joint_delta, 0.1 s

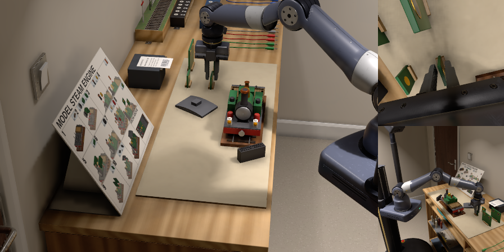R joints -15 71 31 0 78 56, 695 170 894, 0 0 -100, -66 -75 0, 18. Torso joints 517. Base. Camera -872 1251 1904, 71 -45 -54, -53 -85 0

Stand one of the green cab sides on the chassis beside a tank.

R501497505502494499482 B500500500
